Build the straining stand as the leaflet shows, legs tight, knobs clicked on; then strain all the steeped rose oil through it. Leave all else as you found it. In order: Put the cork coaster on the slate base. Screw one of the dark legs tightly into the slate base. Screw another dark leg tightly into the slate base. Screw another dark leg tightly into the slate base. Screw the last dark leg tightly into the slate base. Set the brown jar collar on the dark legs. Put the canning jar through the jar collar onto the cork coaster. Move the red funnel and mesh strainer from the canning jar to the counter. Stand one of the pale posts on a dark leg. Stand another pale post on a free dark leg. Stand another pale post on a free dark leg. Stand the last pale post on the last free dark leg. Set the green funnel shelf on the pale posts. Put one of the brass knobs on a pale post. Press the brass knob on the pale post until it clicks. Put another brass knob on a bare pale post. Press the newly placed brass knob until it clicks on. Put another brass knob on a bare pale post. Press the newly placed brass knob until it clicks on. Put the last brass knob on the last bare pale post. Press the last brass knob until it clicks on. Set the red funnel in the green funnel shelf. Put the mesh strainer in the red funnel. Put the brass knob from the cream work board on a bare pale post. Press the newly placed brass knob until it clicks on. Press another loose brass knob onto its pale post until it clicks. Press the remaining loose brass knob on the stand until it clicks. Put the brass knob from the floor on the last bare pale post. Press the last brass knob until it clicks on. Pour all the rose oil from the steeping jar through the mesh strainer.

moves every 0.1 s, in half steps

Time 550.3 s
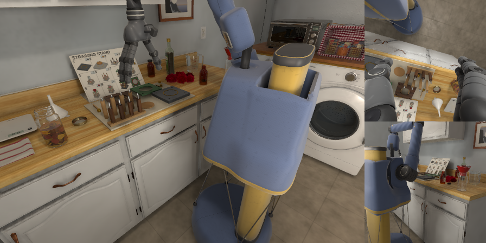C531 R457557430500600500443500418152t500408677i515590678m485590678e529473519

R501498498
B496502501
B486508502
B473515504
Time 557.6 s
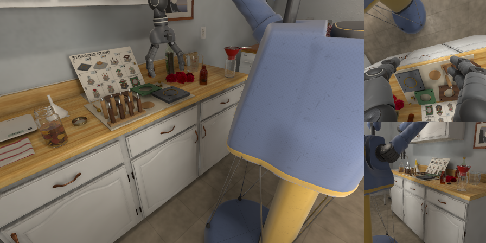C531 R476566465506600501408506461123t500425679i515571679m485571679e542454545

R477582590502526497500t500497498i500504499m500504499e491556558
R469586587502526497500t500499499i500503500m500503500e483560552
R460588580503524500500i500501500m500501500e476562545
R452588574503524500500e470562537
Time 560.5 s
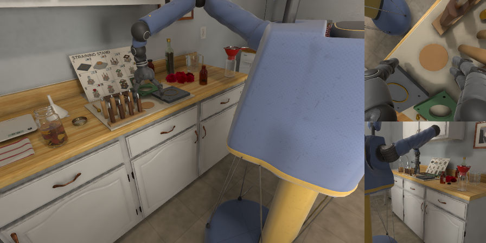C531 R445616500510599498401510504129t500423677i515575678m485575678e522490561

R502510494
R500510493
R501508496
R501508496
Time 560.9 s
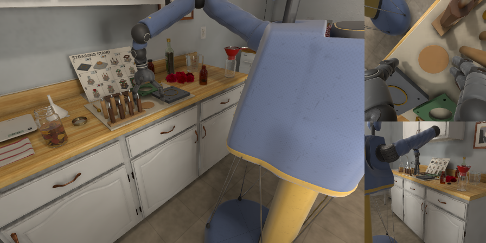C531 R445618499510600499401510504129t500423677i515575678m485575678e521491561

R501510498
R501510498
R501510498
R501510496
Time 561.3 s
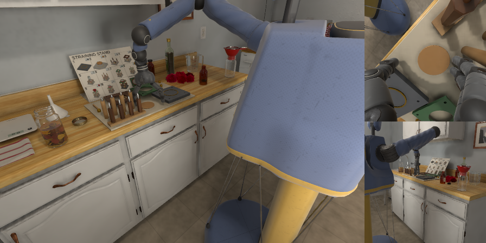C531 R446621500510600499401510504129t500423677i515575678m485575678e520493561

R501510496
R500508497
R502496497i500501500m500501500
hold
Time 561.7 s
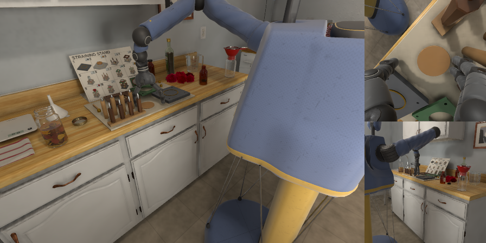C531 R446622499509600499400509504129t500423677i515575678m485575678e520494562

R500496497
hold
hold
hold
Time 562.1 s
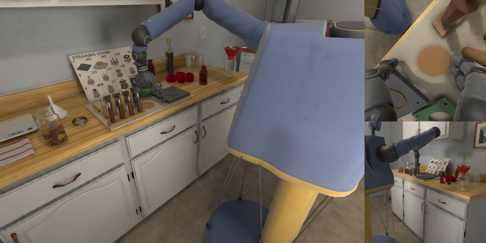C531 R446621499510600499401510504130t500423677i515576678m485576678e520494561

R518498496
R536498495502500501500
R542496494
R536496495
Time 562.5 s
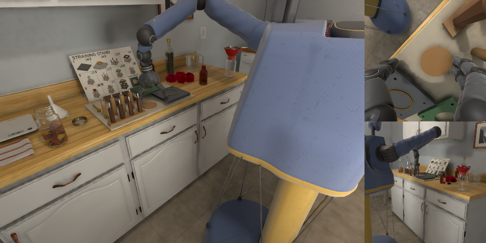C531 R451621499509600500400509504130t500423677i515576678m485576678e523493564

R528498496
R520500497
R511500496
R502496497m500499500
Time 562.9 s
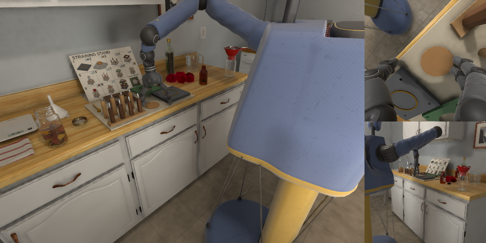C531 R455621499509600500400509504131t500423677i515576678m485576678e525493566

R497484498i500499500e501492496
R491474498e503484492
R492478497
hold
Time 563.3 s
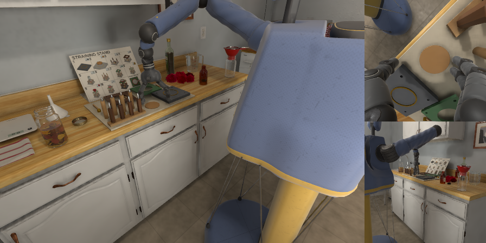C531 R454618499509600499401509504130t500423677i515576678m485576678e525491565

hold
hold
hold
R510484497500480500500
R521470498500460500500
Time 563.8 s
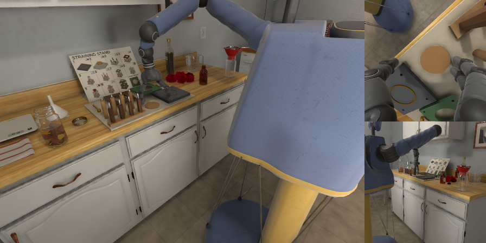C531 R455616499509600500401509495130t500423677i515575678m485576678e526490565

R530458497500438500500e524454491
R532456497500424500500e526446485
R532458497502416501500e526446482
R528462496502414501500e525452484
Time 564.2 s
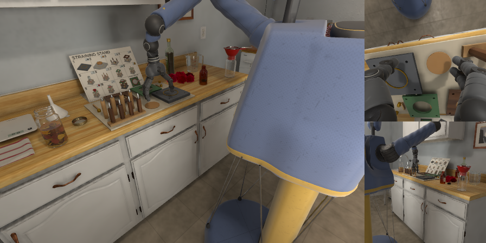C531 R462608499507600505418508444130t500423677i515575678m485576678e531479562

R524468495501412498500e525456484
R522472494501412498500e524462485
R519478494503412500500e524466488
R518480493502412501500e524468491
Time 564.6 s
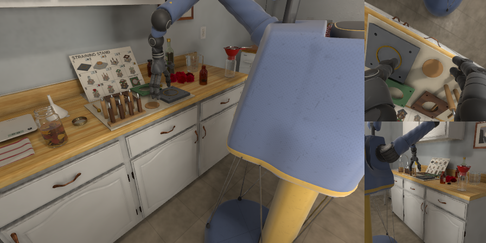C531 R466603499502600509467509406130t500423677i515575678m485576678e537470558

R516484492500412500500e524474495
R513484490500410500500e524476498
R513488490500410500500e524482501
R510490490502412501500e525486504
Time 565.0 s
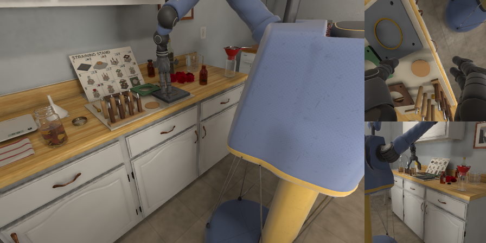C531 R469601497496600509531510405130t500423677i515575678m485576678e542464557

R509492492502412501500e524490508
R507492490502412501500e524492511
R507494490500412500500e523494512
R506496489500412500500e523498512
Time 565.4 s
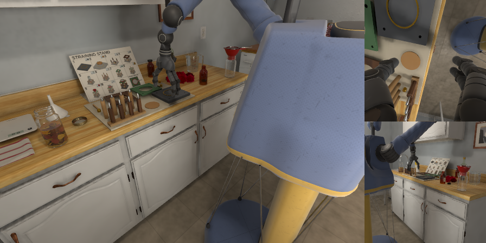C531 R470600496491599505581510443130t500423677i515575678m485576678e547461558

R504498491502412501500e520500513
R503500490502412501500e518502513
R500500490500410500500e515502514
R499502492500412500500e510504513
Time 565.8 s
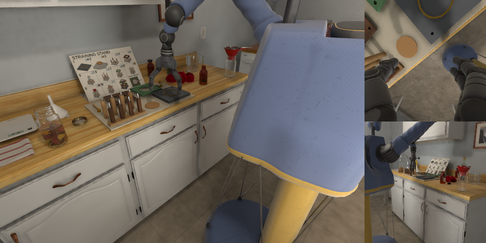C531 R470600494490599499599510503130t500423677i515575678m485576678e551460560

R495504494502412501500
R492506494502412501500
R489508494500410500500e495506504
R486510495500410500500e492502497
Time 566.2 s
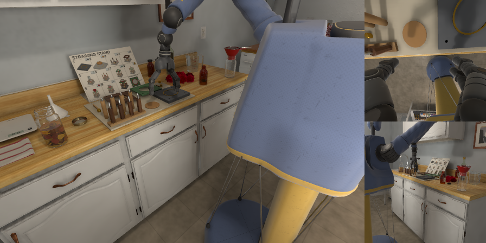C531 R468602494492599493577510562130t500423677i515575678m485576678e550461560

R482512494500412503500e484504491
R479516494502412501500e474506488
R472518497502412501500e466506482
R466524499500412500500
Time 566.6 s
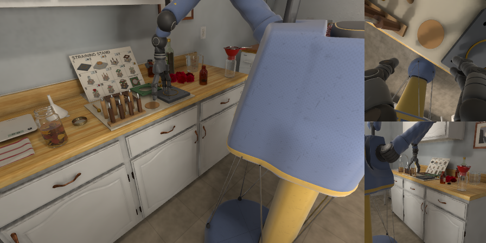C531 R463606493497599490525510596130t500423677i515575678m485576678e545461557

R462526501500418500500e452534497
R460526503502426501500e451538498
R463528502500436503500e454526485
R464524501500448503500
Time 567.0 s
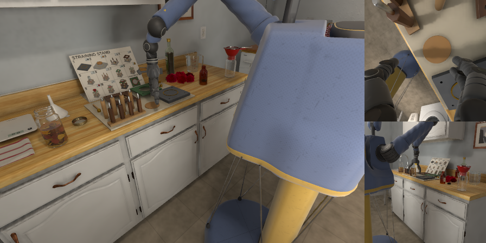C531 R455612494502599490474510596130t500423677i515575678m485576678e536466554

R473518500502462501500
R478512499502474501500
R488508499
hold
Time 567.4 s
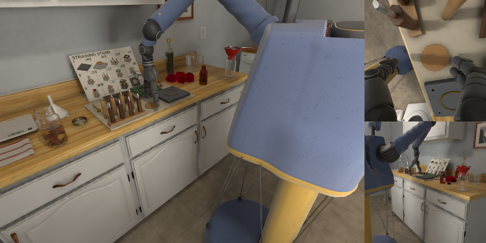C531 R451615494503600491459510591130t500423677i515575678m485576678e531467550

R501498498500500500500
hold
hold
hold
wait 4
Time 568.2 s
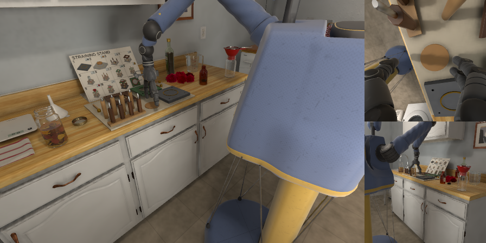C531 R451615494503599490459510591130t500423677i515575678m485576678e531467550

R498502499
R498506499
R498510499
R500510497
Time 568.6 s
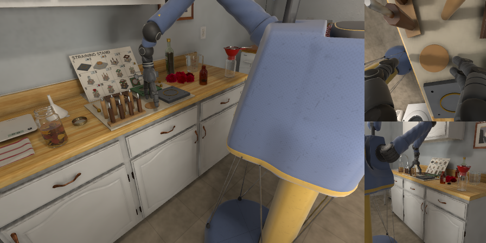C531 R451617495503599490459510591130t500423677i515575678m485576678e530468550

R500510497
R500510497e492520514
R500510497e491526518
R500510497e494526518
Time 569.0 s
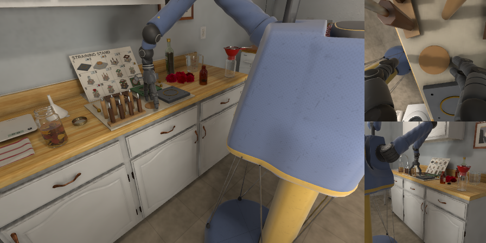C531 R450619495503599490459510591130t500423677i515575678m485576678e528471552

R501510498e494524515
R502510497e494522515
R501508496e493518510
R500510497
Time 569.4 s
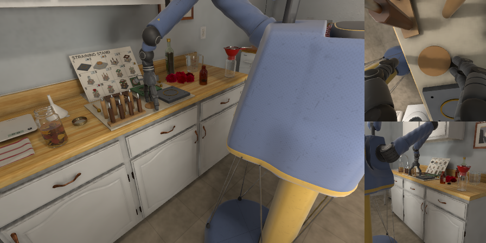C531 R451621495503599490459510591130t500423677i515575678m485576678e528475554

R500498497
hold
hold
hold
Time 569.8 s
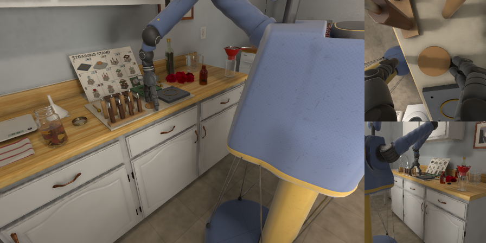C531 R450621495503600491459510591129t500423677i515575678m485575678e527475554

hold
hold
R502498494
R510498477
R519498459
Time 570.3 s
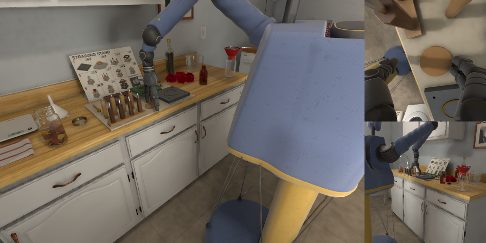C531 R452621492503599491459510591130t500423677i515575678m485576678e527475554

R523498447
R524498445
R522498451
R517498460
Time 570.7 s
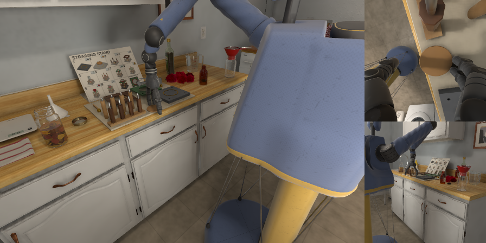C531 R456621482503600491459510591130t500423677i515575678m485576678e525474551

R511498468
R508498476
R505498486
hold
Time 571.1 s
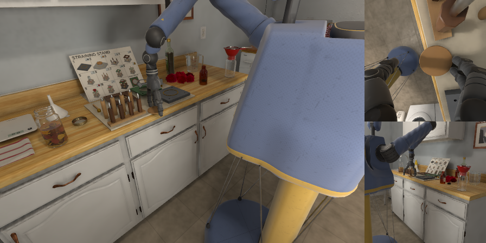C531 R458621479503600491459510591130t500423677i515575678m485576678e524474550

hold
hold
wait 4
R503498492
R504498488
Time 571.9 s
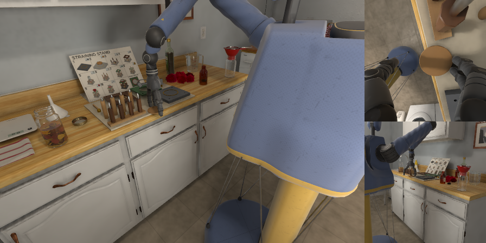C531 R458621478503599490459510591130t500423677i515575678m485576678e524474550

R505498486
R504498488
Re498498496
R500496497
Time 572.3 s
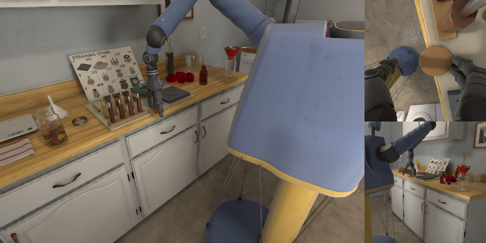C531 R459621477503599491459510591130t500423677i515575678m485576678e524474549

R498484503
R497474508
R498478506
hold
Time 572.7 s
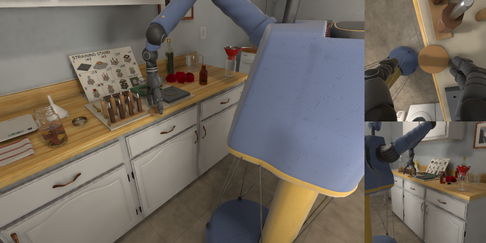C531 R458618478503599490459510591130t500423677i515575678m485576678e526472549

hold
R501498496
R502494497500502500500t500504500i500496500m500495500
R510478503502518501500t500511500i500488500m500488500
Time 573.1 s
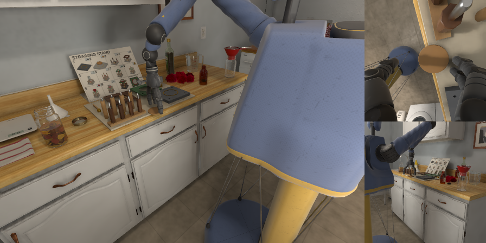C531 R458618478503599490460510591129t500424677i515575678m485575678e526472549

R520460510502540501500t500511500i500488500m500488500
R526446515502562501500t500509500i500488500m500488500
R526442515502576501500t500505500i500495500m500494500e554486538
R522446511502584501500t500504500i500495500m500494500e547486531
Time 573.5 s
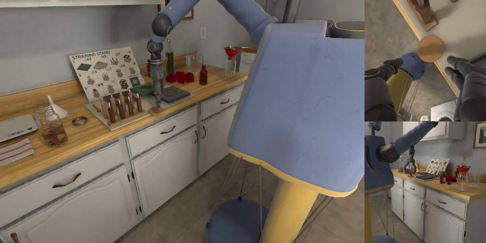C531 R463608481498600491498509600104t500435677i515561678m485561678e536469556

R514454508502588501500t500505500i500495500m500495500e536488519
R508464503503590500500t500499500i500496500e522492511
R504470501503590500500t500515500i500485500m500485500e510494503
R501476498503590500500t500503500i500499500m500499500e500496497
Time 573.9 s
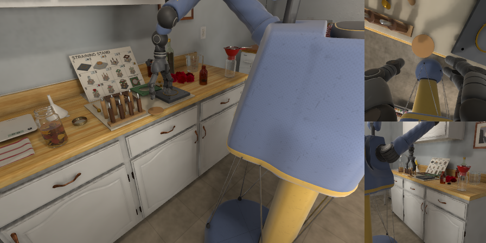C531 R465600483493600495559508581094t500439677i515556678m485555678e541466558

R498480496501590498500t500501500i500499500m500501500e492498491
R494484495502590497500t500497499i500506500m500506500e482500487
R490488493502590497500i500503500e476504482
R489492492502590497500m500502500e472506481
